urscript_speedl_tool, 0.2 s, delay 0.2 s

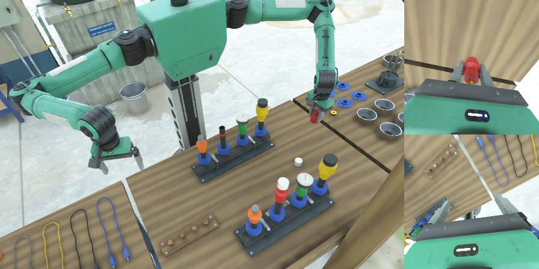R -329 661 508, 1 100 0, -100 1 -7, 108. L 443 892 915, 0 100 0, -53 0 85, 38. Base. Camera 983, -8 72 69, 99 11 0

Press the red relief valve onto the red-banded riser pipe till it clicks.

speedl(in_tool([0.000, 0.000, 0.000, 0.00, 0.00, 0.00]), a=5) # right
rq_move(4) # right
speedl(in_tool([0.143, 0.032, -0.227, -0.03, 0.01, -0.20]), a=5) # left
rq_move(186) # left
set_base([0.000, 0.000, 0.00])
